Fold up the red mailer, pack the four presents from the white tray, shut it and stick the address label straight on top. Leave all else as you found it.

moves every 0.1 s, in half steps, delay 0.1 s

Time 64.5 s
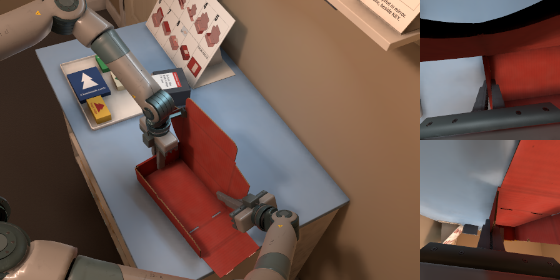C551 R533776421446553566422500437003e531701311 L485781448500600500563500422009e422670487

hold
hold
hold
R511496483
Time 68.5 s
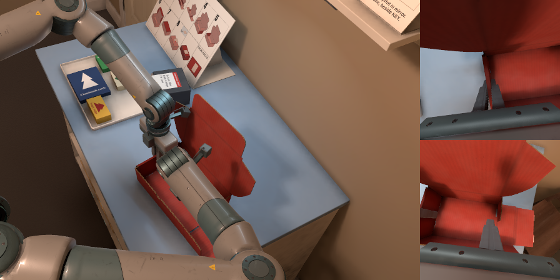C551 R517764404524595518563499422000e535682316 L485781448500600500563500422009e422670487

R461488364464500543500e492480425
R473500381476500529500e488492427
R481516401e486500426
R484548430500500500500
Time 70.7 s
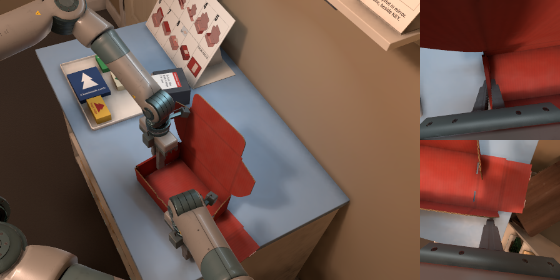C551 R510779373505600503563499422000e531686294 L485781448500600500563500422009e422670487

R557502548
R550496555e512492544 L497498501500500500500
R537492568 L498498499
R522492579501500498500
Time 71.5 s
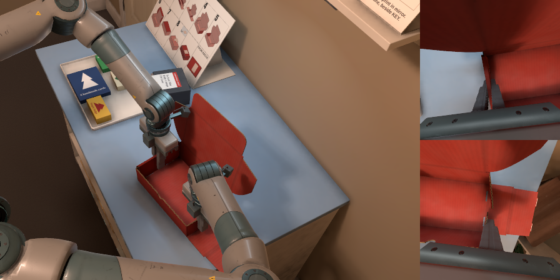C551 R520778394505600503563500422000e534686312 L485781449500600500564500423009e422670487

R445500543
R442500529
R442500515
R446500505e499506523
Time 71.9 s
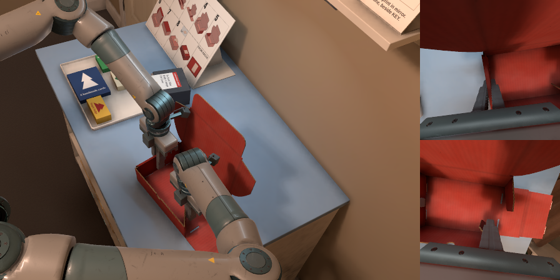C551 R511779403505600503563499422000e534688323 L485781448500600500563500422009e422670487

R462500499e499502516
R481494500
R498460503
R509422504502502501500
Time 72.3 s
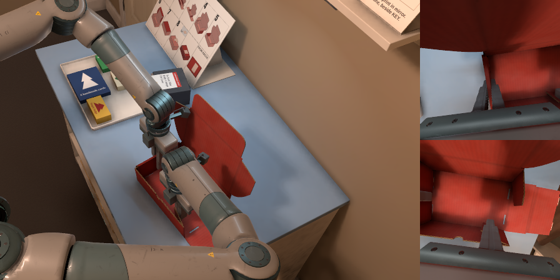C551 R505778403505600503563499422000e534688326 L485781448500600500563500422009e422670487

R532400485506508506500
R550402457509516511500
R571428425517530521500
R585456405523542530500e475488316
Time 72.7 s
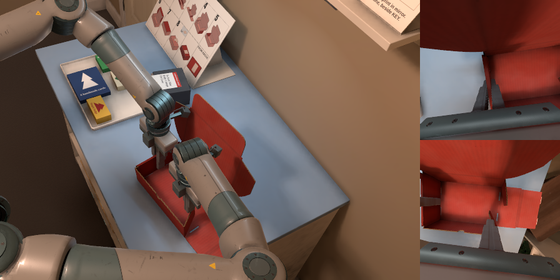C551 R511763400502600507558505419000e535681318 L485781449500600500563500422009e422670487

R593482391526548537500e460500310
R598498392524550540500e451508331
R601518401523550542500e454514371
R605536414521550545500
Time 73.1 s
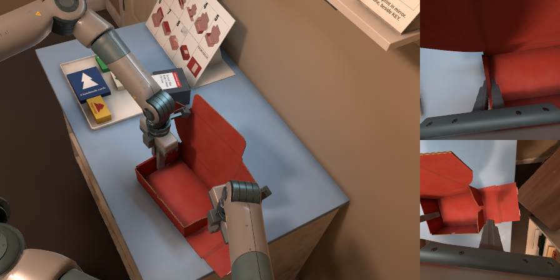C551 R528760382484596524529528408000e529680286 L485781448500600500563500422009e422670487

R606556424518548545500
R602568433515546546500
R580580455513540542500 L497496501495500497500
R552584479511534538500 L496496502491500492500
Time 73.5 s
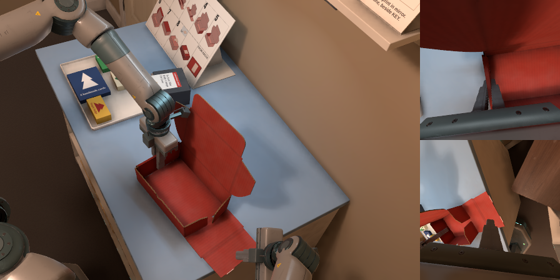C551 R544768370469587538497540408000e524684273 L485781448500600500563500422009e422670487

R524570497507524529500 L495496504488500490500
R509548504505516518500 L495498504488500490500
R502524504502510508500
hold
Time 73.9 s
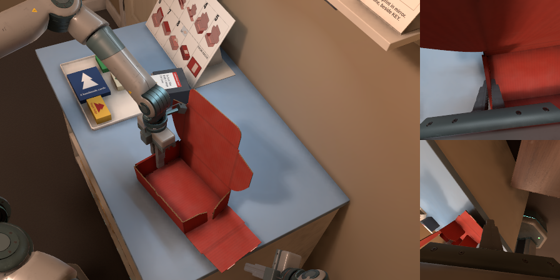C551 R552782367459577549473542413000e524693278 L485781449505600494563492423009e418671491

L497496498
L498496499
L497496501499500497500
hold
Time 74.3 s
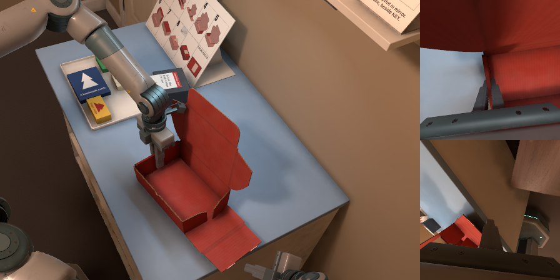C551 R552783367460577550471541414000e525694279 L485780449505600493563491423009e417672492

hold
R483498515 L498498499498500499500
R473496530
R471484533 L498498499503498502500
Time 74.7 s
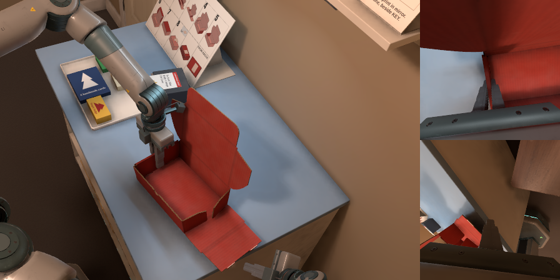C551 R551783368460577550471541414000e525694279 L485780449506600493563490423009e417672492

R474466528 L498498499508498506500
R474434528e504474498 L499498497512500508500
R467408536501496498500e505462496 L502496494509500508500
R454396551510480488500e508462503 L502496494507500504500
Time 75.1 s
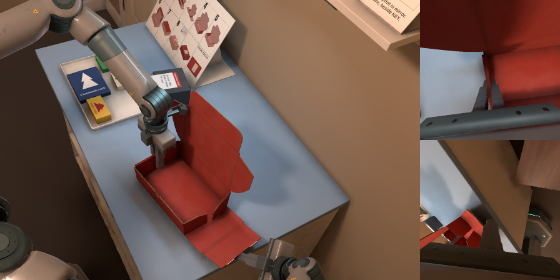C551 R547778373460577550471541413000e525692278 L485781449503600497563496423009e419671489

R444400563520462477520
R436418568525450469500
R434440567529446467532
R434466567530444465500
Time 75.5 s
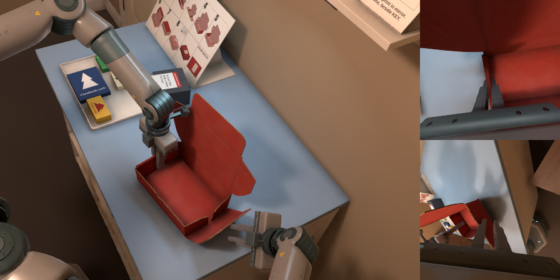C551 R537760384460577549497553415034e525686278 L485781449500600500564500423009e422670487

R438486569530444465519
R441508571530444465500
R445524572527448467500
R449542570512464472503e520520568
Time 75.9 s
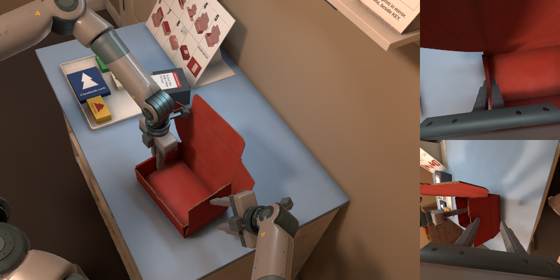C551 R527759396459577550536563431059e527687283 L485781448500600500563500422009e422670487

R452554562495480475511
R461562544478494476500
R472562527469498475500
R485560512464500471500 L498496499
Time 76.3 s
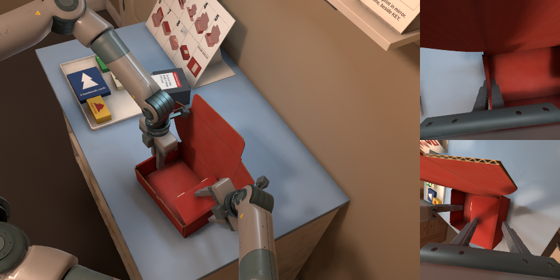C551 R520768406466584542553554435070e531690294 L485781449500600500563500422009e422670487

R493556503465500470495
R503550495463502469500
R507542490462502470485
R510530485462502470500 L498498499498500499500
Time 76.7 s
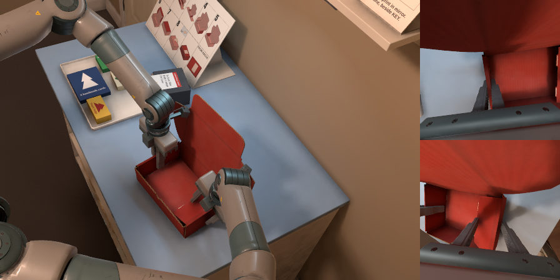C551 R519777407479594525560533427066e533689308 L485781448500600500563500422009e422670487

R509520487466500472490e505482583
R513510484471500476484
R512504486479500481490 L498496499
R510500485488500490483
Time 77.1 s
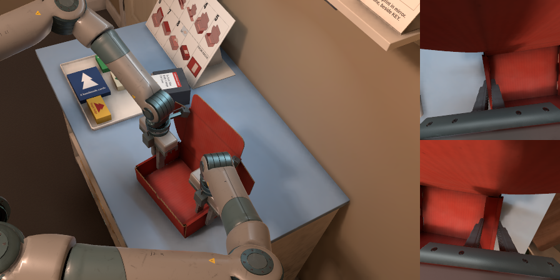C551 R522781404497600503563504423032e534686321 L485781448500600500563500422009e422670487

R510496485496500495468
R505494489
R503494492
R497494501498500499500
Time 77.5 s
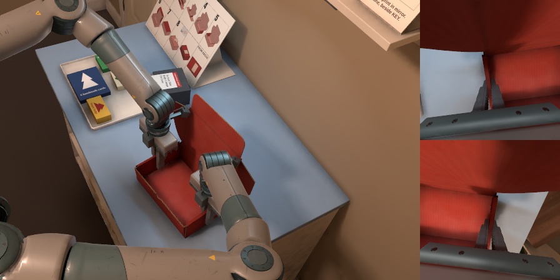C551 R523781402500600500563500423009e534685322 L485781448500600500563500422009e422670487

hold
hold
hold
hold
R498508499500500500506 L498510499500500500506
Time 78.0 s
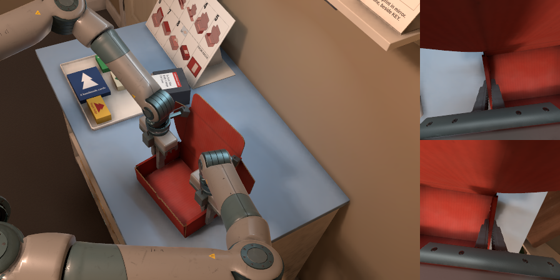C551 R523780402500600500563500423009e534684323 L485780449500600500563500422009e422670487

R497520501 L498520499
R497526501 L498526499
R497530501 L498530499
R497526501
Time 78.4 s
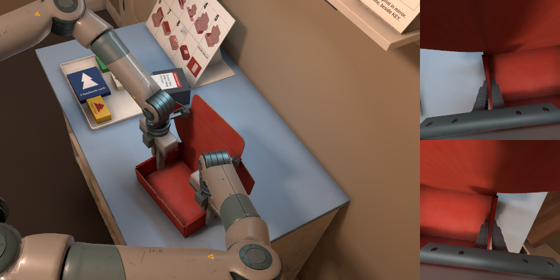C551 R523781402500600500563500422009e534685323 L485781448500600500563500422009e422671487

R496518499499500502517 L498518499
R496512499
R498492499
R498454499
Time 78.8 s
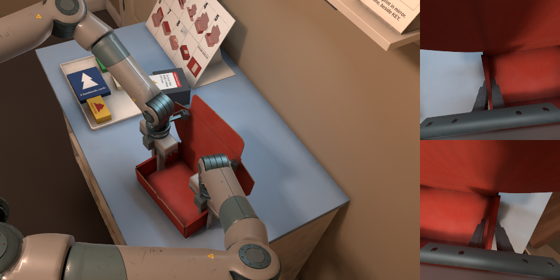C551 R523785402500600499563499423026e534687324 L485783448500600500563500422009e422673487

R498418499
R499390502
R496386502e504438491
R491410511500500500500
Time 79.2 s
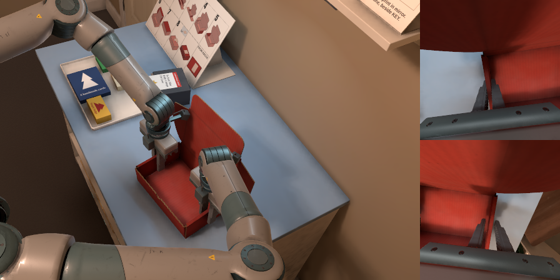C551 R523774402500600500563500422026e535681322 L485783448500600500563500422009e423673487

R485444516
R481484521
R482512519
R487534513
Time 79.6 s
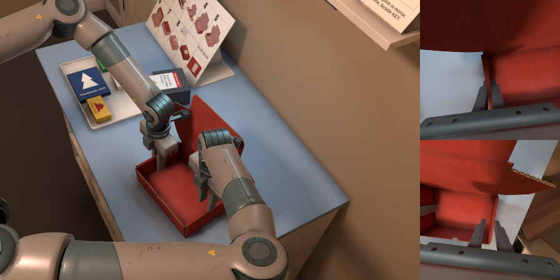C551 R521762404500600500563500422026e535675323 L485783448500600500563500422009e422673487

R493544507
R496540502
R497532501
R498532499
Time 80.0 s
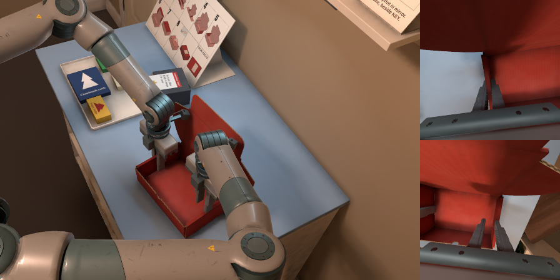C551 R520767406501600500563499422027e535678326 L485783448500600500563500422009e423673487

L496508499500500500517
hold
L498506499
L502498501
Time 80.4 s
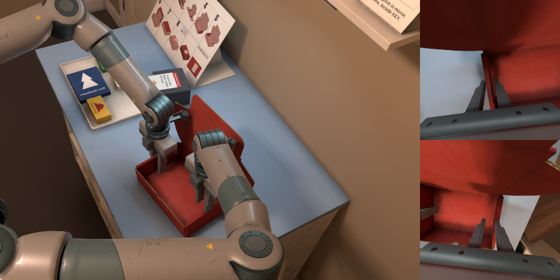C551 R520767406501600498563498422027e535678327 L485784448500600500563500422026e423674486

R499526497 L502492501
R499516497 L502460501
R499506497 L500422500e492444504
L500392500
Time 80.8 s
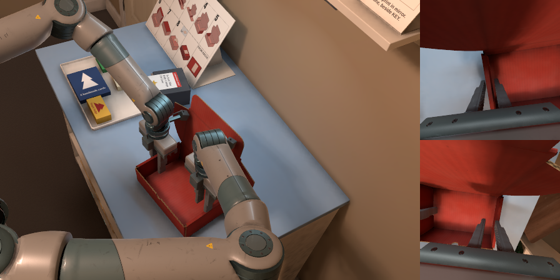C551 R520767406501600498563498422026e535678327 L485783448500600500563500422026e422673487

R498506499 L498386499
L504410491
L511444483
L514484478
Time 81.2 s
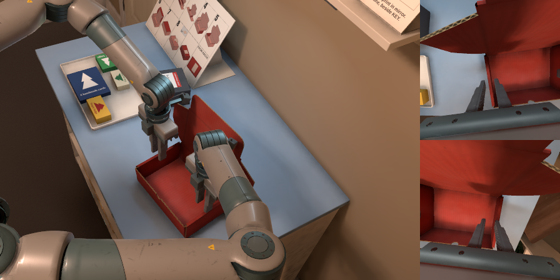C551 R520767406501600499563499422026e535678326 L486765448501600500563499422026e420660488

L515512481
L509534487
L503546495
L499542497
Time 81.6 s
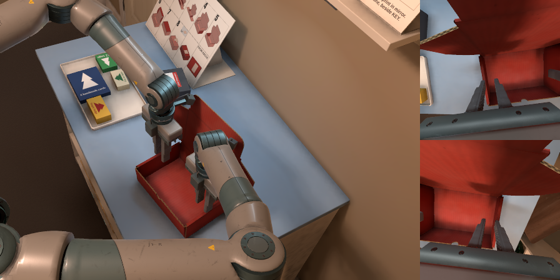C551 R520767406501600499563499422026e535678326 L488765445500600500563500422026e423661485

L497536501
hold
L496534502
hold
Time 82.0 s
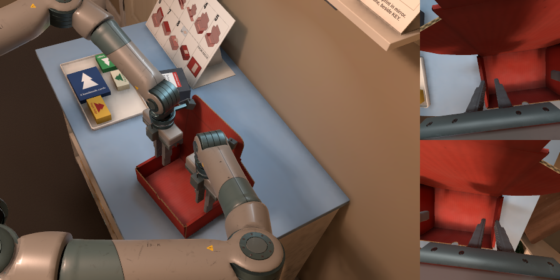C551 R520767406501600500563499422026e535678326 L489767444500600501563501422026e424663484

hold
hold
hold
R498502499 L496524502
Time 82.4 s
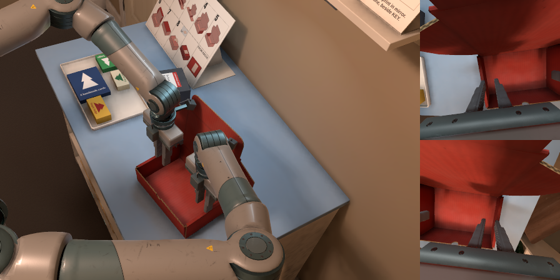C551 R520767406501600500563499423026e535678326 L489767444499600501563502422026e424663484

R498478499 L495484504e490484508
R498450499 L489440509
R502418497500504500500 L464412541
R505400489500514500513 L433406576499496497540
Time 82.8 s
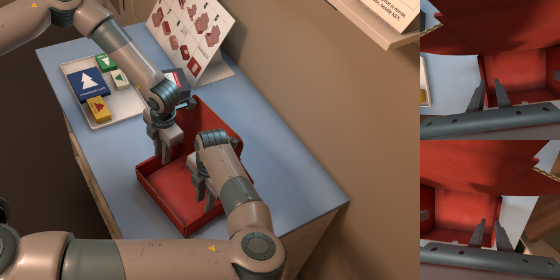C551 R520766406500600499563499422026e535676325 L488766445499600501563501422026e423660485

R519406474497542498500 L404440609498480499540
R540422462492570497500 L392476627498460499540e379478581
R558444449491592496500 L389500635499444502540e373488576
R569460440489600495500 L388508637499436502540e375494566
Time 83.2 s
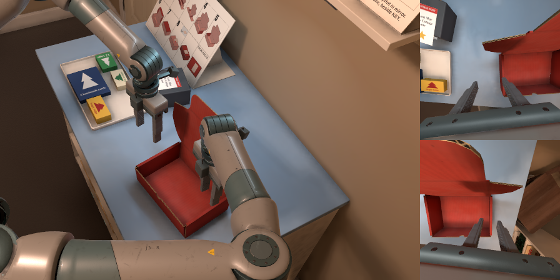C551 R524749402501600498546498411039e535669320 L475753461501600500571499429070e405651497

R571470432490602493500e497478462 L388506637499434502528e369500560
R574474432489602491500 L386506636500432500500e370502551
R572474430492602487500 L385506637502432501500e370510544
R571476432490600486500 L386508636502432501500e367536542
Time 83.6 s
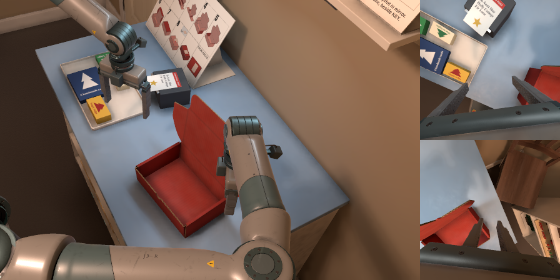C551 R537743391501600491486492401039e534664313 L456754485501600499592499462128e381650509

R567476439492590487500 L386510636501434503500
R559480448493578488500 L386512636499434502500
R541486463495558489500 L386520636500434500500
R528490473496538492500 L391532629502434501500e397550511
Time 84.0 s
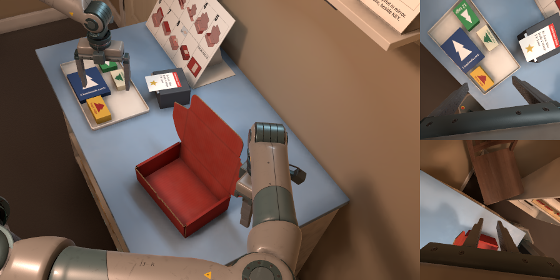C551 R549739381501599486435490425039e533662307 L436756509500600499600500502128e357655515

L404550612502440501500
R504496493499508497500 L424564589502448501500
L448558561502462501500
L469542537502474501500
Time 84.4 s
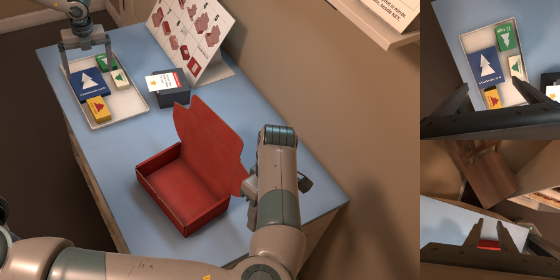C551 R552738378502599484423491437039e533662305 L419764530500600499592500538128e341664516

L483520518
hold
hold
hold
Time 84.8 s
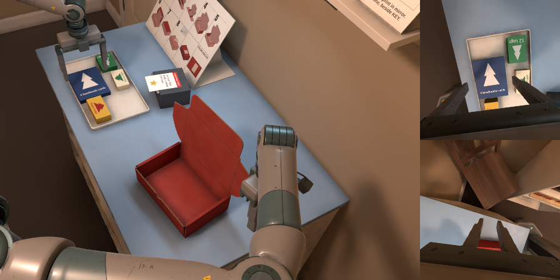C551 R552738377502599484422492437039e533662305 L415769535500600499587500549128e339667516

hold
hold
R498500499 L501498498
R499500497 L502498497
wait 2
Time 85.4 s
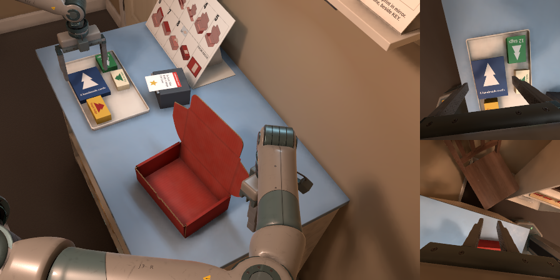C551 R552738377502599484423491437039e533662305 L416769535500600500587500549128e340667516

hold
L499530497500498500500
L498558496
L498570496
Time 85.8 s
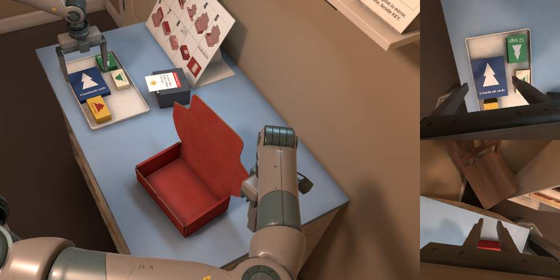C551 R552738377502599484423492437039e533662305 L416772534500600500587500549128e340667517

L498558499
L498536499
L498516499501500498476
hold
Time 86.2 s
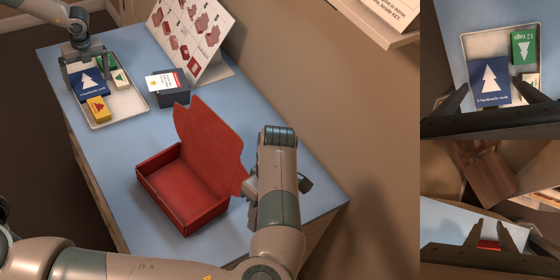C551 R552738377502599484423491437039e533662305 L416782534500600500587500549128e343673517

hold
hold
L498496499
L498482499e503488499
L499460497
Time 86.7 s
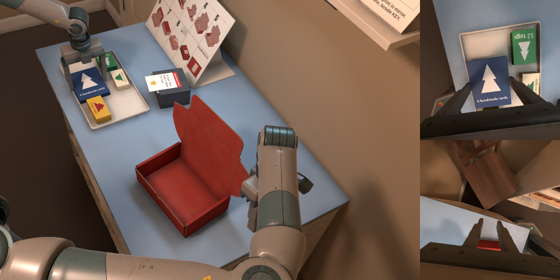C551 R552738377502599484423492437039e533662305 L416782534500600500587500549110e343673517

L507422490
L517394475
L540384447
L563396419499498502500e545446497
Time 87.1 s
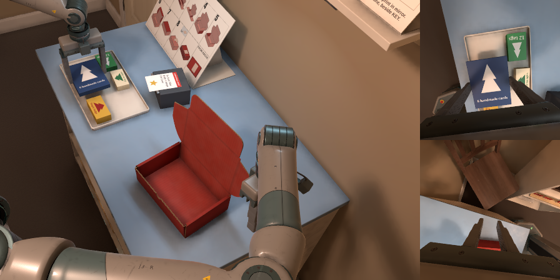C551 R552738377502599484423492437039e533662305 L418768532501600500587499549110e340667517

L585428393499496502500e574454496
L599458379499494502500e601468495
L603480369500492500500e616478491
L607490367498492499500e625482485
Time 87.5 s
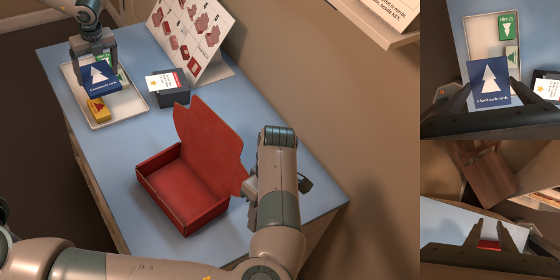C551 R552738377502599484423491437039e533662305 L430757517500600500586500551110e350659516

L605494366498492499500
L607494364498494499500
L607494364498494499500
L605494366499494497500e639498453
